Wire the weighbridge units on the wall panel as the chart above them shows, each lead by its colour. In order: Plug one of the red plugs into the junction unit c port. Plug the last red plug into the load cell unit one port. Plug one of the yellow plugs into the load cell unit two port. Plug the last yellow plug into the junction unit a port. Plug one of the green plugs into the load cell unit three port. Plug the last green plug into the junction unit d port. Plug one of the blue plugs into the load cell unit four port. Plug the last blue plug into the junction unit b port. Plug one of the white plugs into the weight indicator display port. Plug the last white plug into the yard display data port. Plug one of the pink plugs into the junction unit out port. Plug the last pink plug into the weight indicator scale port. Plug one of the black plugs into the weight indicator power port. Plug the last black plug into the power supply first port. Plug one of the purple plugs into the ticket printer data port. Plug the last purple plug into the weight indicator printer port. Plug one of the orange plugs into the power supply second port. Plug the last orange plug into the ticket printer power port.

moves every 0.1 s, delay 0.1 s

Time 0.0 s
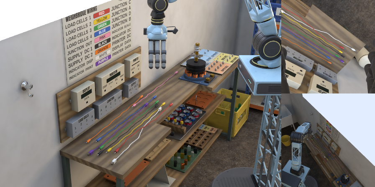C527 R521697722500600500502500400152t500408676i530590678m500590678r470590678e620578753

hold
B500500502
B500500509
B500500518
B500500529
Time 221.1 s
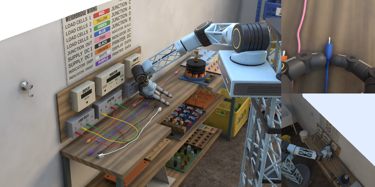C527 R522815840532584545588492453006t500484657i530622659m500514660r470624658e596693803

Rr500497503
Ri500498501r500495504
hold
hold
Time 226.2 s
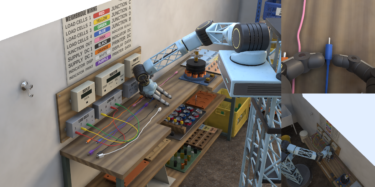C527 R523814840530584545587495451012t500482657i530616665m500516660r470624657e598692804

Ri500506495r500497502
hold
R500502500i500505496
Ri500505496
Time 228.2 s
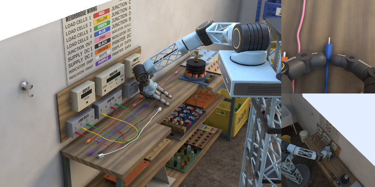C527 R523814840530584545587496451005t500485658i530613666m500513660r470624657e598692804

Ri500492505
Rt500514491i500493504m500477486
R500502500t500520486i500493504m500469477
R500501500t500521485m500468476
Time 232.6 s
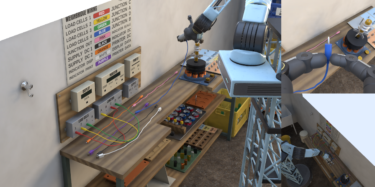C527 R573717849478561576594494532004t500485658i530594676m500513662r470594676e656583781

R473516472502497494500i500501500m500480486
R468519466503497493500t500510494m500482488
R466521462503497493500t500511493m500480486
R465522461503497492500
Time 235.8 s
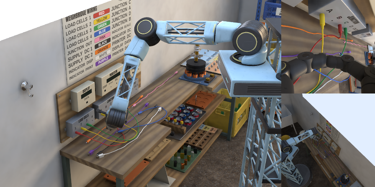C527 R464787727491547588541421546000t500488658i530594676m500505656r470594676e511669737

R479512484501497497500t500520485m500474481
Rt500520485m500473480
hold
R500500500500500500500t500520485
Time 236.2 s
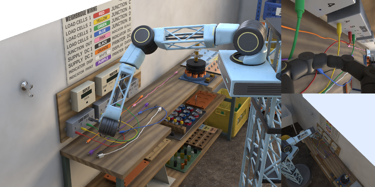C527 R457791721490545589536419546000t500489658i530594676m500505656r470594676e507676725

hold
R500500499
hold
R504495499e498492498
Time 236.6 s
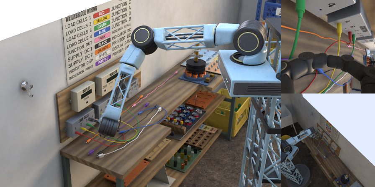C527 R456791721490545589536419546000t500489658i530594676m500505657r470594676e507676725

R509488494e495480493
R514480491e495472494
R518476491499499500500e496468496
R522480500497496499500t500517488i500496502m500477484r500496502e501467509
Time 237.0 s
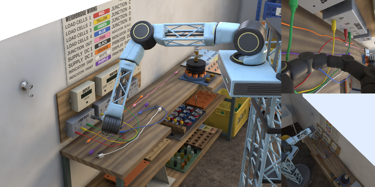C527 R461786719490545588536419546000t500489658i530594676m500505657r470594676e506669723

R525485512494491499500t500519487i500498501m500474482r500498501e507465526
R526493524491488498500t500516489i500493503m500479486r500493503
R525498532489486498500t500512491i500492503m500484490r500492503
R523504534489485497500t500510492i500498501m500487491r500498501
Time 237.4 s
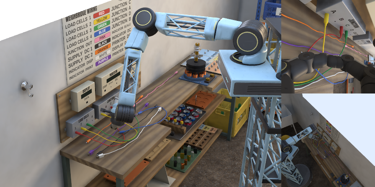C527 R470781724479553582528423557000t500489658i530590678m500505657r470590678e508655732

R522503534489484497500t500504496i500517492m500495497r500517492
R522502535488484498500t500495499i500532483m500508502r500532482e533470550
R523501536488484498500t500496500i500525486m500509504r500526485e538470552
R522501535488484498500t500493500i500516489m500511504r500516489e542472551
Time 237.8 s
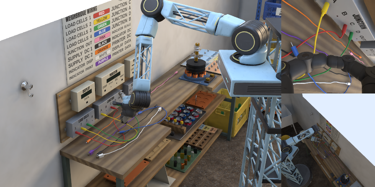C527 R479783738464566566511432573000t500486657i530609669m500508657r470608669e519643751

R522500535489484498500t500496501i500506495m500506503r500512490e545472548
R522500535488484498500i500507494m500503501r500509493e550472547
R522499535488484498500e553472544
R521499536488484498500i500506495e557474543
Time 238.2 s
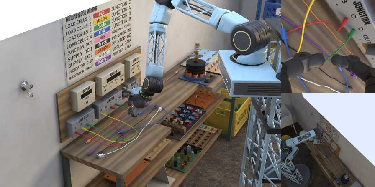C527 R487783752454576546491444583011t500482658i530616665m500516660r470624657e536632770

R520499535488484498500e561478541
R520499536488484498500e563481538
R521499537488483499500i500505496e565485535
R520499537488483499500i500505496e566491533
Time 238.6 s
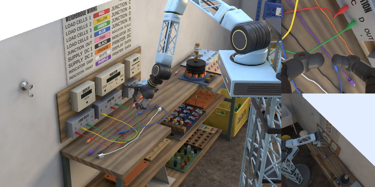C527 R496783765449583523470458586012t500481658i530618663m500516660r470625657e559623786

R520500537488484498500i500505496e569498532
R518503535488484498500i500504496e568509530
R517508533488484499500e565520528
R514514530489484499500i500503497m500501500
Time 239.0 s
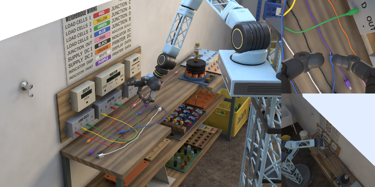C527 R504784778449586498450473582012t500481658i530622659m500516660r470625657e584621799

R512521527489484499500i500505496m500500499
R509528524489484499500t500499500m500501500
R506533522489485499500i500503497m500501500
R500535517491488499500
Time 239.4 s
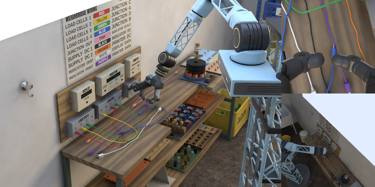C527 R509793788455585474432486572012t500481658i530625657m500517660r470625657e604636808

R493533512494493499500
R489528508
R487523507500499500500
R491516504
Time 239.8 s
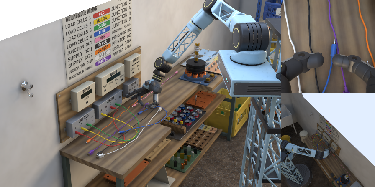C527 R507806793459583463425492566014t500480658i530625656m500517660r470624657e606656810

hold
hold
hold
hold
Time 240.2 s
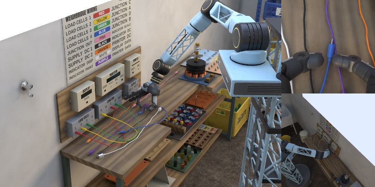C527 R505809793459584464425491565014t500480658i530625657m500517660r470624657e604660810

R497505501
R494511502
R494514502
R496512502
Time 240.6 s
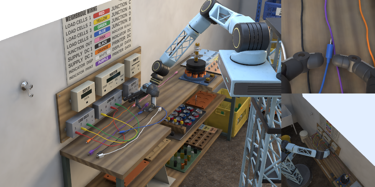C527 R504811794459584464425491565014t500480658i530624657m500517660r470624657e603662809

R499510501
R500508501
R500506500
Rr500499501
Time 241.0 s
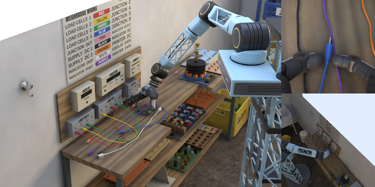C527 R503815794459584464425491565014t500480658i530624657m500517660r470625657e601666809

hold
hold
R500501501
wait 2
Rt500503500m500497500r500500499
Rt500505500m500495500
hold
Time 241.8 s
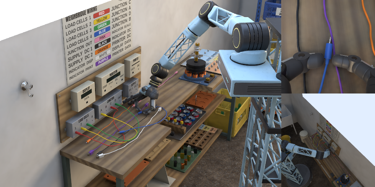C527 R503815794459584464425491565012t500481657i530624658m500517660r470624658e601666809

Rt500504500i500501499m500495500
Rt500504500m500495500r500502498
R500501500499500500500t500500499m500497498
Rt500502498i500498501m500494497r500501500
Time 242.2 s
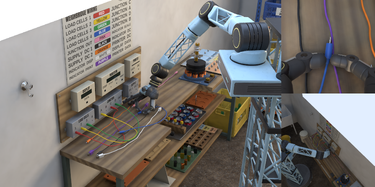C527 R503815794459584464425491565006t500485658i530622659m500514661r470622659e601666809

Rt500503498i500495504m500492496r500499501
Rt500504498i500494505r500497503
R501501499t500505498i500495504m500491496r500495504
Ri500494505
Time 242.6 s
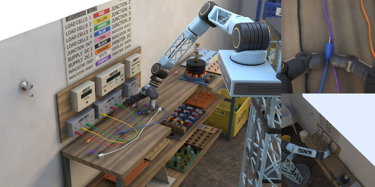C527 R503815794459584464425491565006t500484658i530618663m500513660r470622659e602666809

Rt500506497i500494505m500490495r500495504
Ri500494504m500489494r500495504
hold
Rt500508496i500499501m500488494r500496504
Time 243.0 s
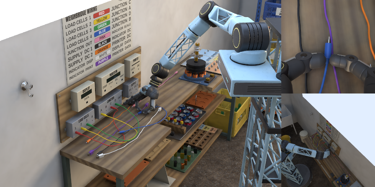C527 R503815795458584465425490565005t500484658i530611668m500513660r470619662e602666809

Ri500497502m500487493
hold
Rt500509495i500499500m500486492r500494505
Ri500499501m500485492r500492506
Rt500510494i500497501m500484491
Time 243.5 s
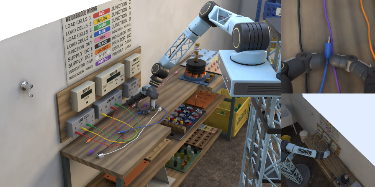C527 R503815795458584465425490565005t500484658i530608670m500513660r470619662e602666809

hold
Rt500511493m500483490
Rt500512493i500498501m500482489
R500502498i500501500r500493505e504507500
Rm500481488r500494505e512513501
Rt500513492i500502499m500480488e514517501
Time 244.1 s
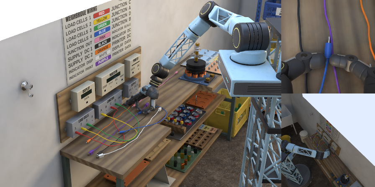C527 R503815795458584465425489565005t500484658i530604672m500512660r470618663e603667809

Rm500479487e514515500
R500502498t500514491r500496503e513517500
Rm500478486e514518500
Re517520499
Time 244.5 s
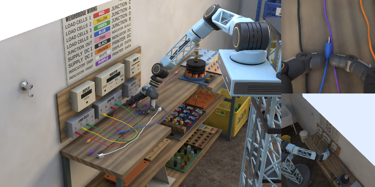C527 R503815795458584465425490565005t500484659i530605671m500512660r470618663e609672810

Rt500515490i500499501m500477485r500495504e517520498
Re515521498
R500502498t500516490i500498501m500476484e517523497
Rt500517489m500475483r500494505e518525496
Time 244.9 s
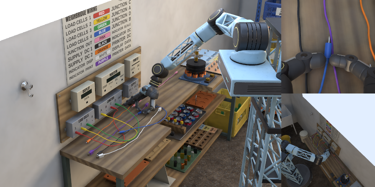C527 R503815794458584465425490565005t500484659i530605671m500512660r470619662e616678809

Re514521496
R500501498t500518488i500498501m500473482
R500500498
R500499499i500498501m500472481r500493505
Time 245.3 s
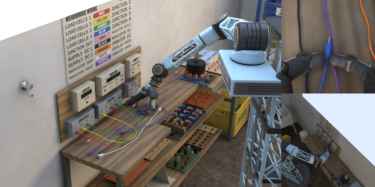C527 R503815794458584465425490565005t500484659i530603672m500512660r470618663e621684808

R500497498t500519487i500498501m500472480
R501494498
R502488498t500521486i500498501m500470478r500492505
R505478499499501500500i500497501r500492505
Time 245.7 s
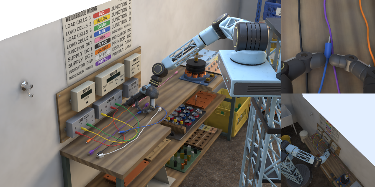C527 R503813794458584464425490565005t500484659i530601673m500512661r470614666e621683809

R510470501499504501500t500520487i500496502m500471480r500492505e519476504
R518467507500510502500t500516489i500492503m500476484r500492505e529468504
R524469512500515503500t500513491i500492504m500481488r500492505
R527471517500518504500t500512492i500495502m500482489r500493504
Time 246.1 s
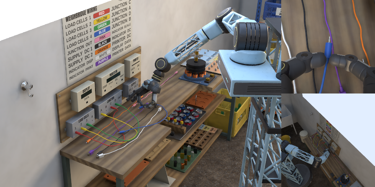C527 R507803795455583467429490570004t500485660i530597675m500512661r470604672e627674810

R528474518500520504500t500513491i500499500m500480487r500496502
R527475520500520504500t500512492i500502499m500482489r500499500
R526475520500520504500t500513491m500480487
R524475521500520504500r500499500
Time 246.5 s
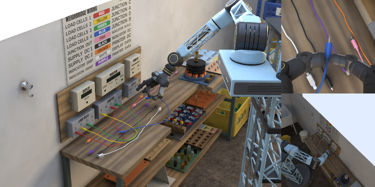C527 R518792803444581481451486586004t500485660i530592677m500512661r470598675e639656811

R523475522500520504500t500514490m500479486r500498501
R522475523500520503500t500516489m500476484r500497501
R522475524501520503500t500518487m500473480r500497501
R520474524501520504500t500520486m500470478
